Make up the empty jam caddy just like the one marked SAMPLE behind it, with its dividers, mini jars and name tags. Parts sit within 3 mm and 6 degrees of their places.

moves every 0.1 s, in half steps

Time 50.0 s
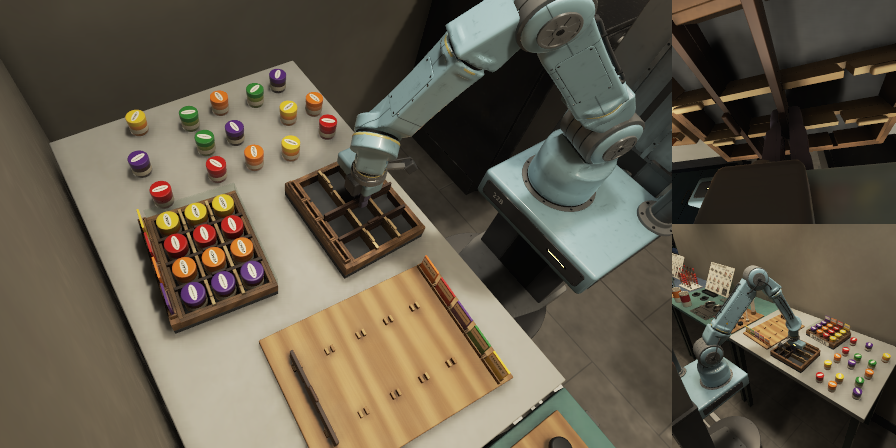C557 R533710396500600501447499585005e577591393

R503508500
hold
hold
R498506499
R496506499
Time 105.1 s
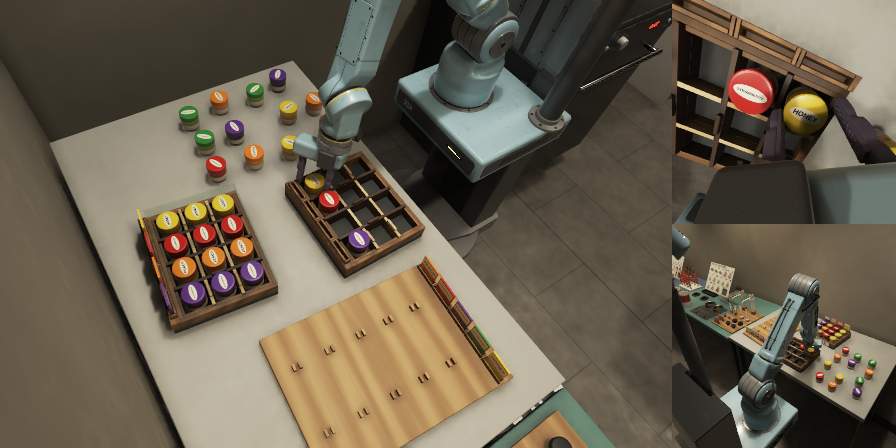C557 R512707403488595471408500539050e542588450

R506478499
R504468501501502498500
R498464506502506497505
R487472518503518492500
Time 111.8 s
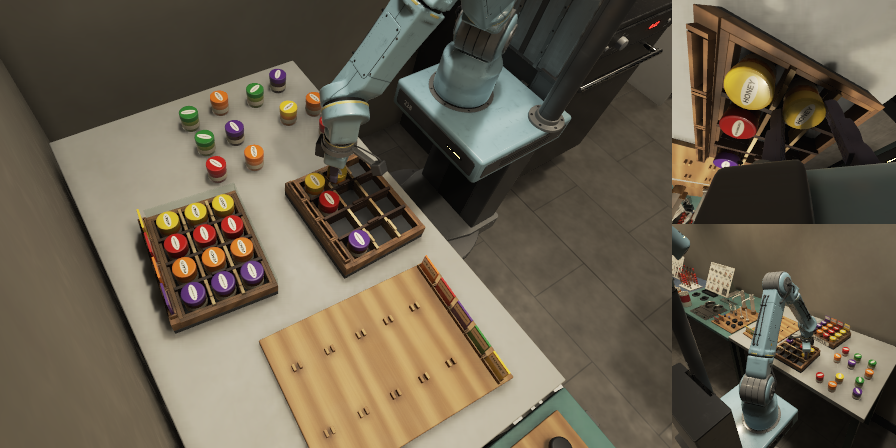C557 R518706408500600498533502594040e561589429

R500508503500500500510
R500504500500500500509
hold
hold
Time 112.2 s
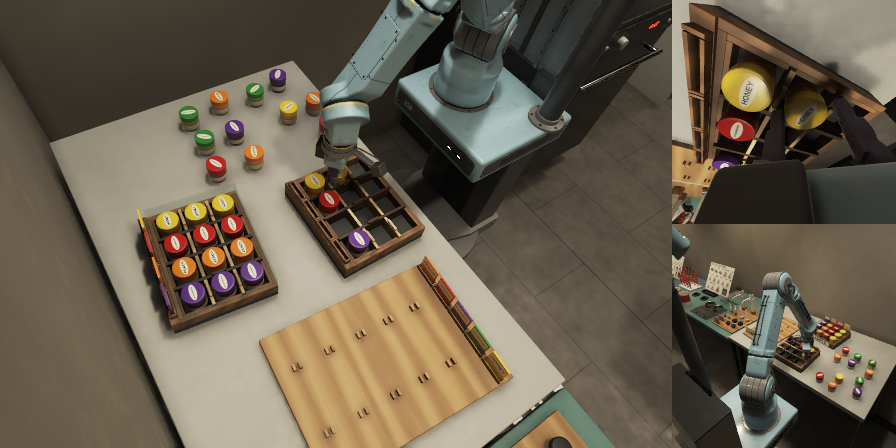C557 R518707408500600498533502594049e561589428

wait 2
R498490499
R497478498
R499468502500498500500
R500468510500490500505
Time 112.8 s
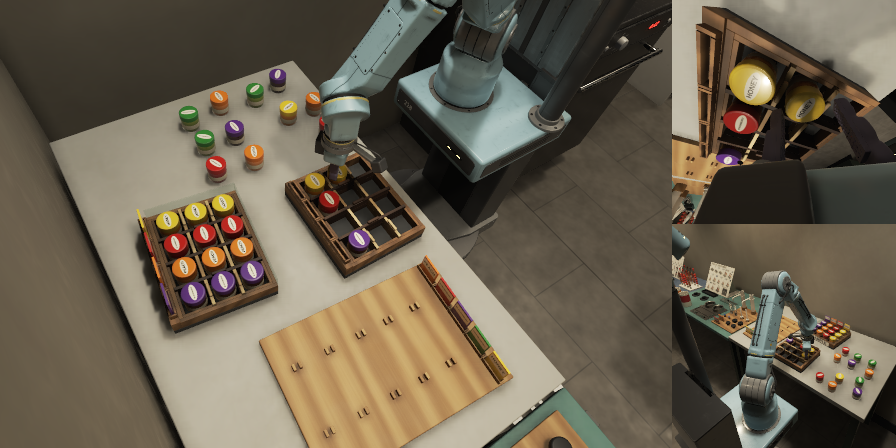C557 R517703408500600498532502595050e563587430

R500476540500472500500
R501490576502450501500
R501500606502430501500
R503506620502418501500
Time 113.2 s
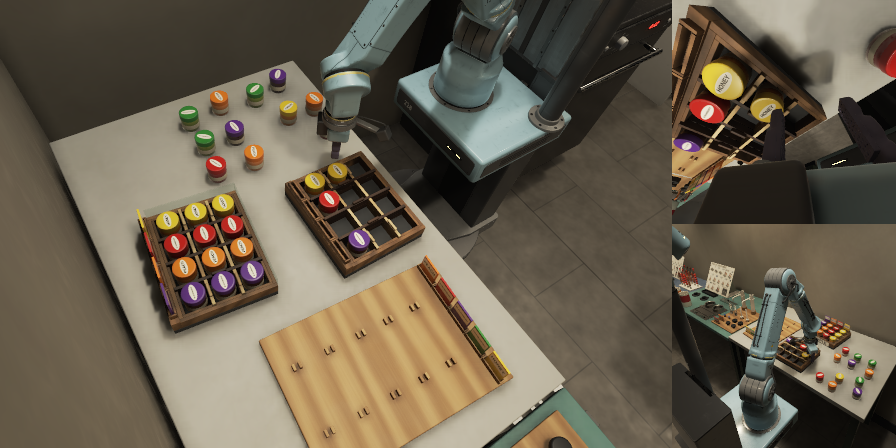C557 R518700422500600499498501600055e560581441

R504512622502420501500
R503518610503428502500
R502518574502456501500
R501516538503484500500
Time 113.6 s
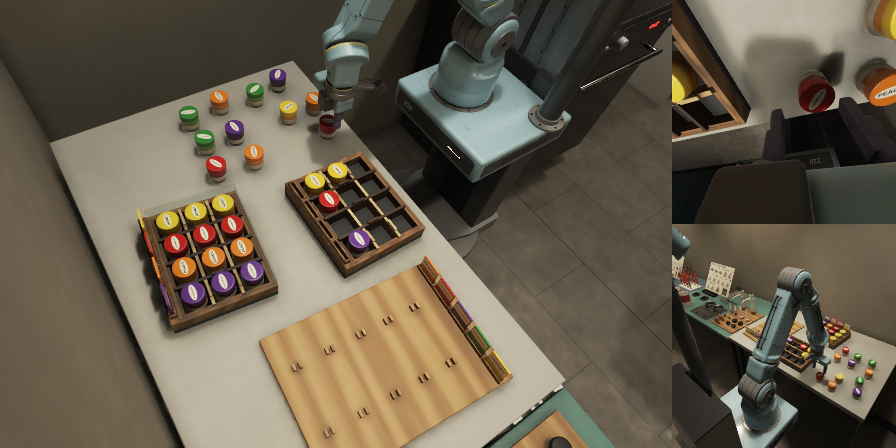C557 R519703443499600499452500588055e552579457

R501510518503496500500
R501506508
hold
hold
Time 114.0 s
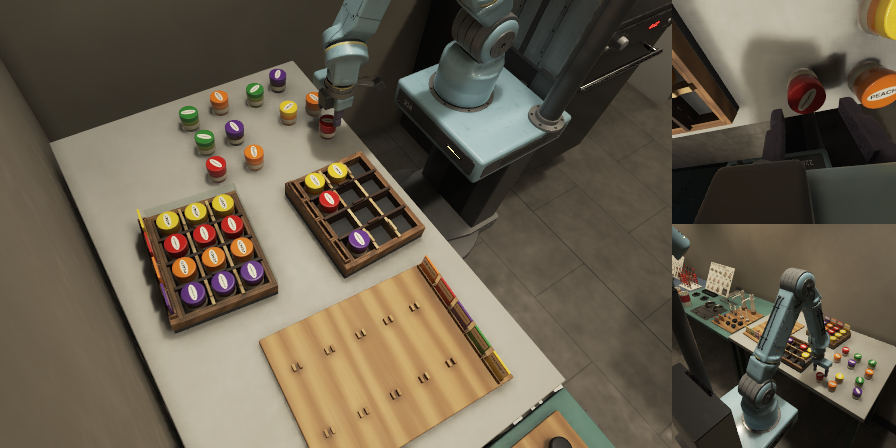C557 R519705447500600500449500586055e551579457

hold
hold
R497508498
R495516496498500499500
R497522498
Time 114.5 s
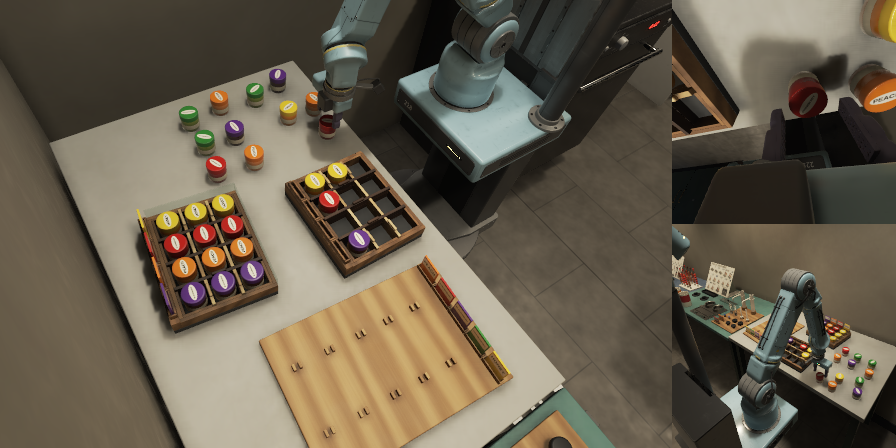C557 R518706447500600500449500586055e549580457

R499522502
R499518504
R498510506
R498504503
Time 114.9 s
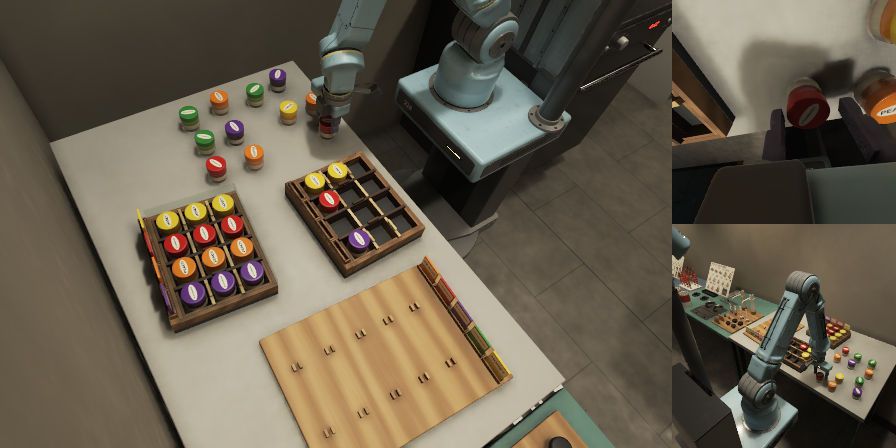C557 R518710447500600500449500586055e546583457

hold
hold
R500500500499500502479
hold
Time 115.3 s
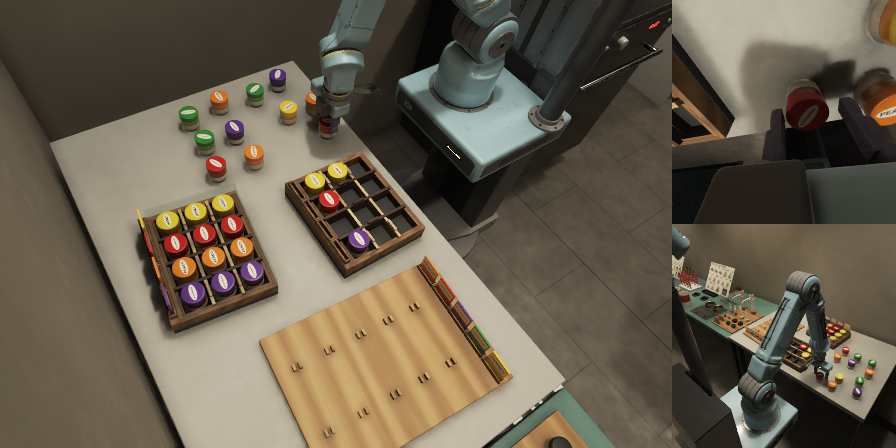C557 R518710447500600499449500586052e545583457

hold
hold
hold
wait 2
R500502500500500500490
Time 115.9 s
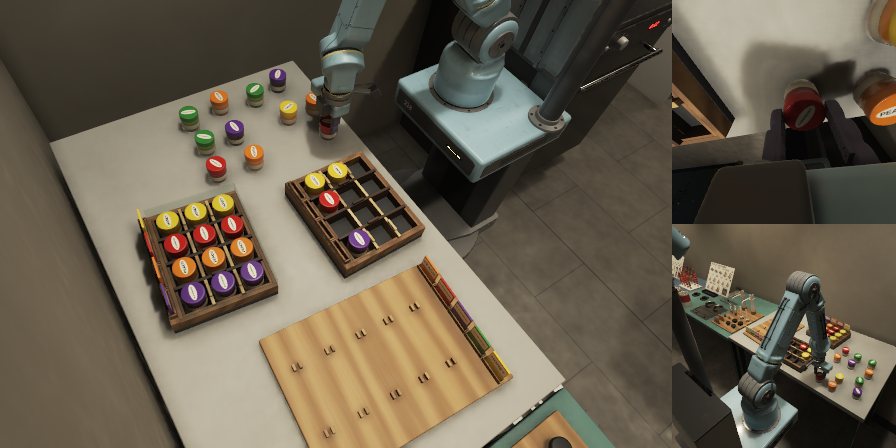C557 R518710447500600499449501586041e545583457

hold
hold
hold
hold
R500486500
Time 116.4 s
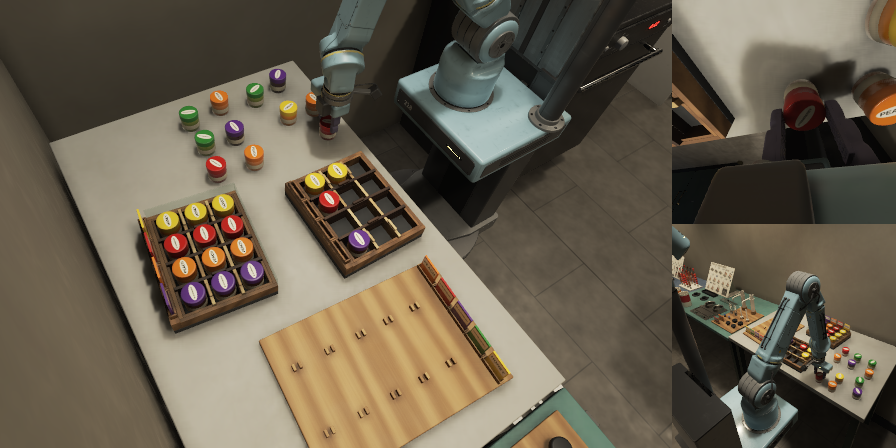C557 R518710447500600499449500586040e545583457

R501468496500504500500
R505446469500518500500
R508434439500532500500
R512440410500548500500
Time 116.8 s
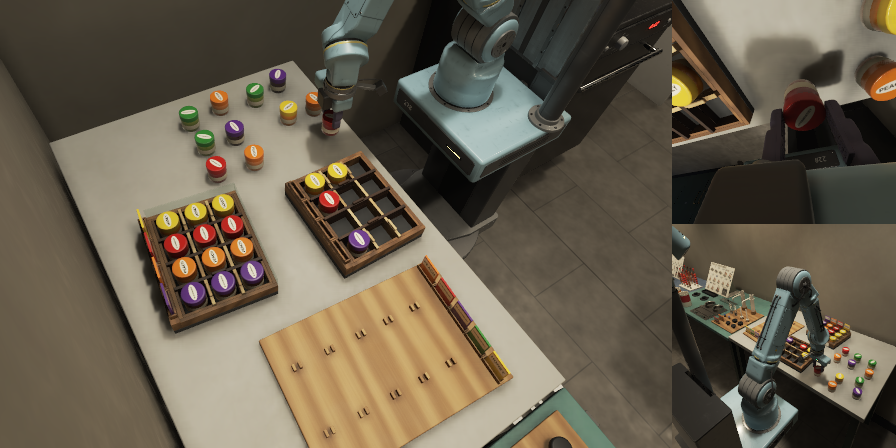C557 R518702443499600499458501591040e556577455

R516456395500558500500
R517470380500566500500
R517478373500570500500
R518488379498568499500
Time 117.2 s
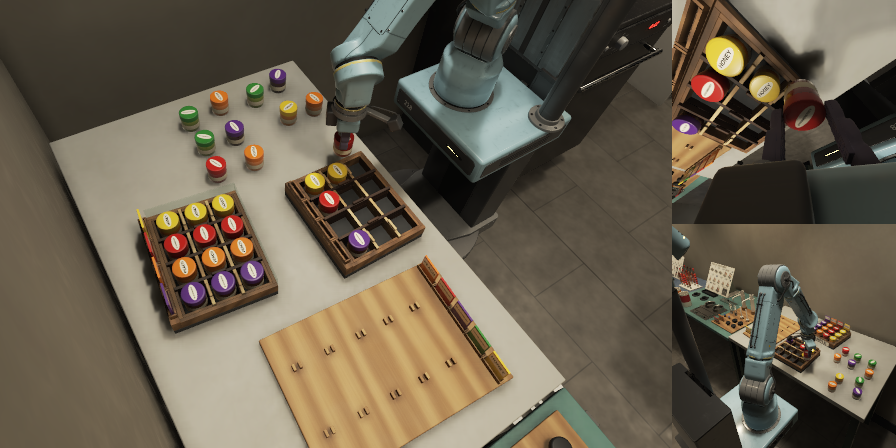C557 R522692416499600500508500600040e568578440

R517496390497560500500
R511502421497540500500
R505508454500516500500
R500508480
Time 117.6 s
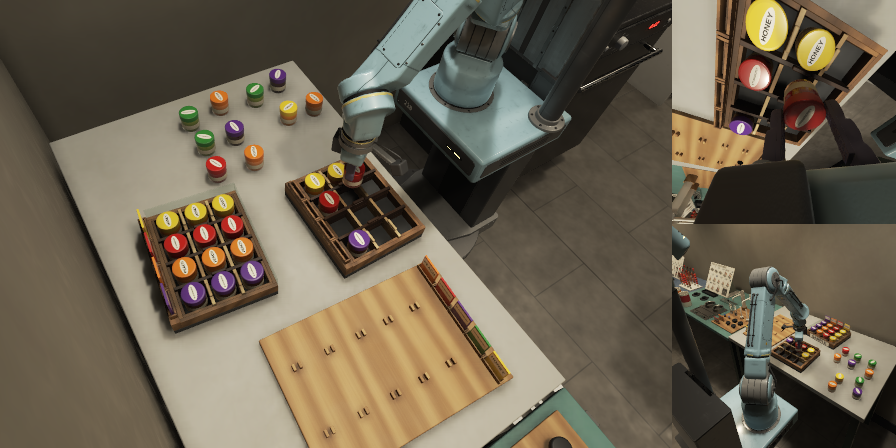C557 R524692399499600500538501593040e574583429

R502504491
R501500496
hold
hold
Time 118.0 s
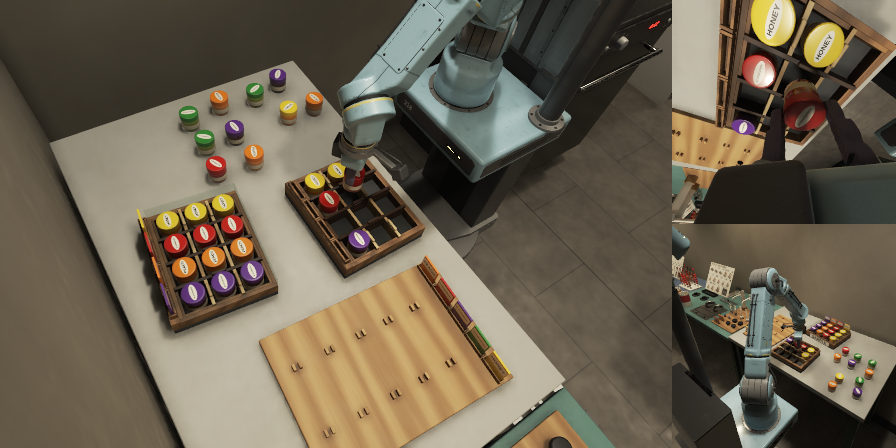C557 R524693397499600500538501593040e574584428

hold
hold
R498510499498500499500
R498520499496500499500
R498530499
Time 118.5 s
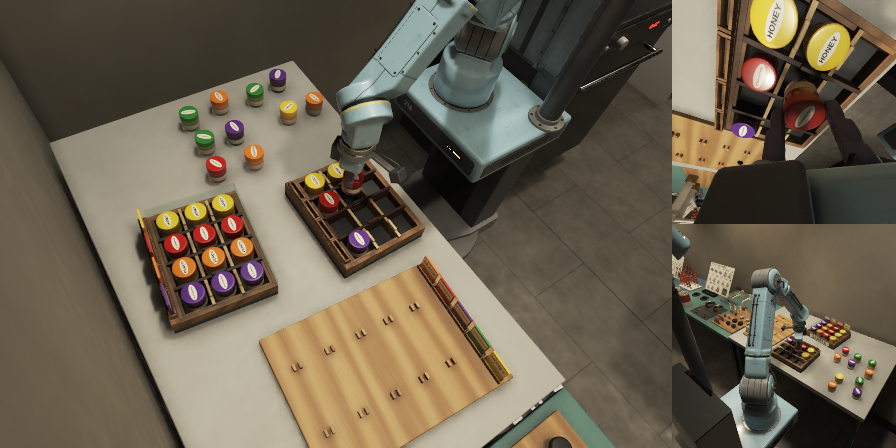C557 R524696397499600498538502593040e572585428

R500536500
R500542500
R502542501
R502532501
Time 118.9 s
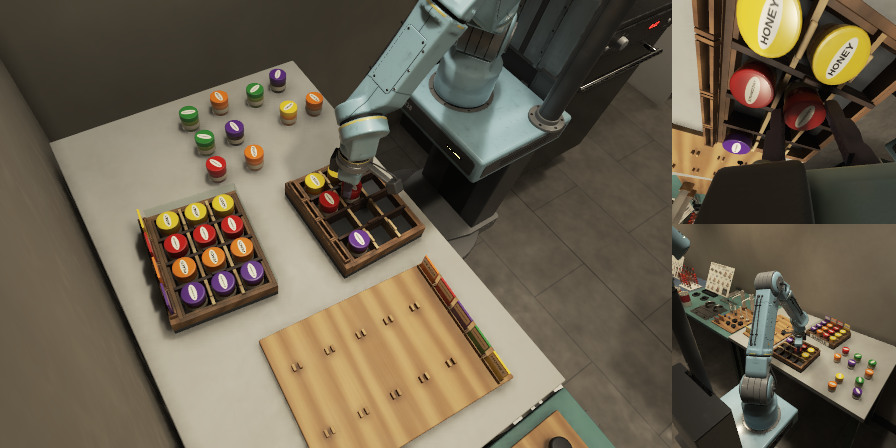C557 R524704397499600498538502593040e568589424

R500520500
R500512500
R500508500500500500510
R500506500500500500509
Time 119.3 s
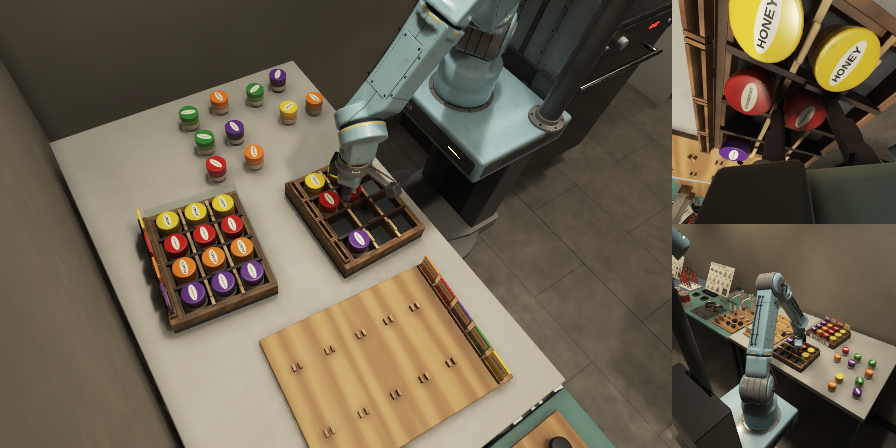C557 R524707397499600498538502593044e567591423

hold
hold
R500498500
hold
hold
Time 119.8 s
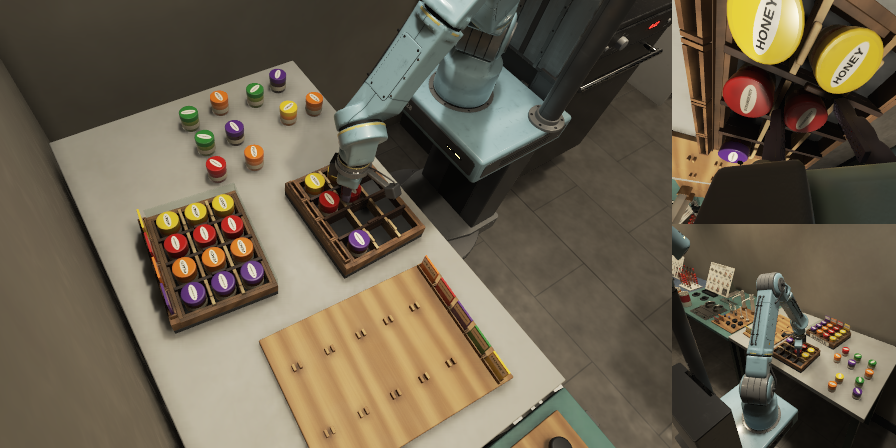C557 R524707397499600498538502593050e567591423

R500490497
R498480496
R497470498500498500500
R493468502500494500500
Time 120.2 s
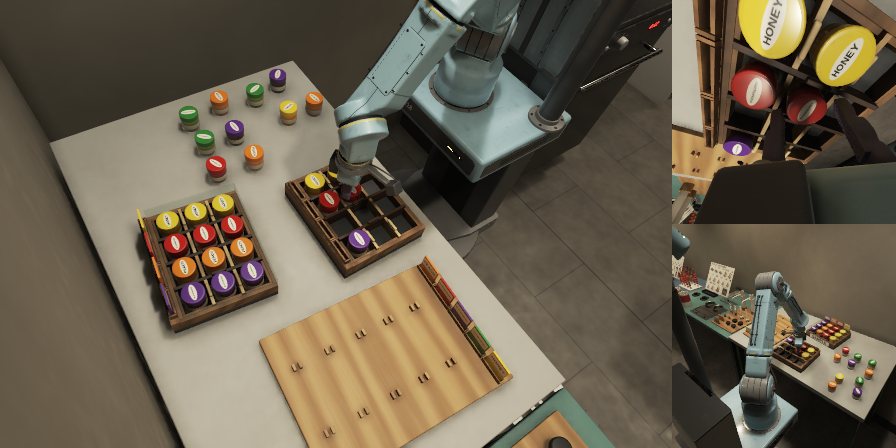C557 R524703396499600498537502593050e568589424

R475474514502476501500
R455486527502456501505
R431496539503436500500
R417498548503422500500
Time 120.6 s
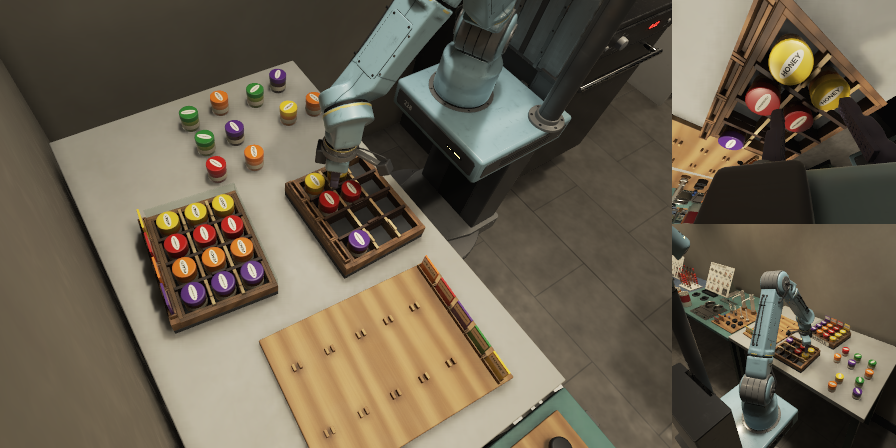C557 R517700400499600499515502599054e562588430

R408502554500414500500
R409506555500412500500
R409510555502410501500
R412510552502414501500
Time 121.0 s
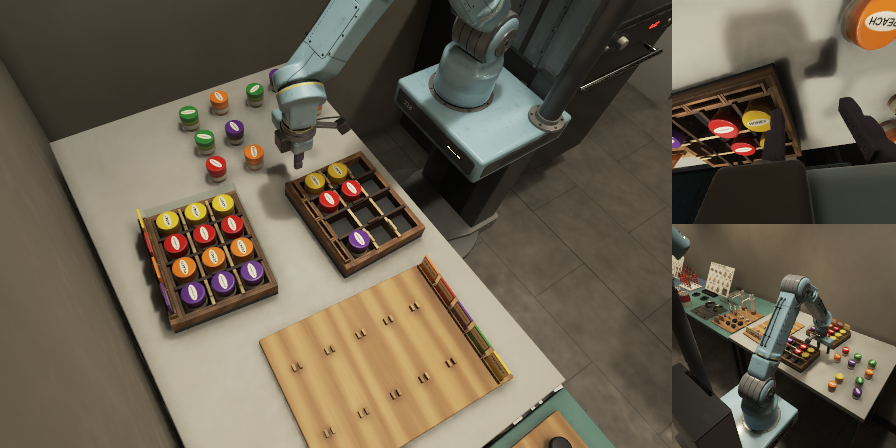C557 R495701413500600500445500583055e544591441

R423512547500426500500
R437512538500442500500
R457512525502468501500
R474512515
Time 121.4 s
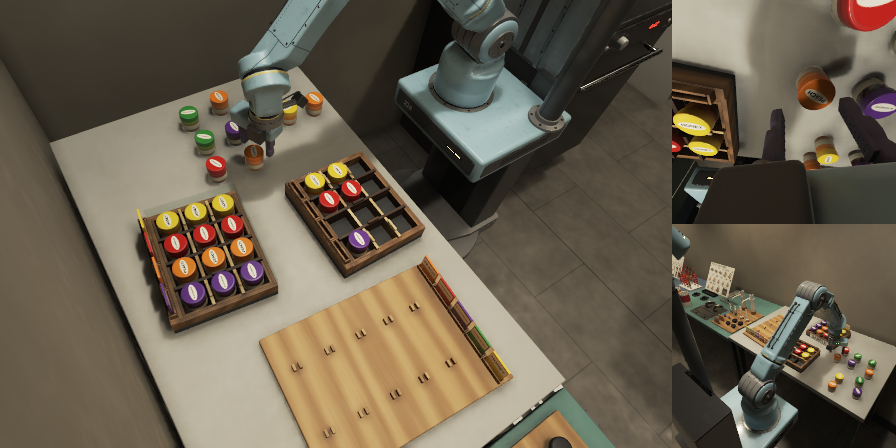C557 R481703422500600500415500553055e533596450

R487508508
hold
R500500500500500500500
R500502500
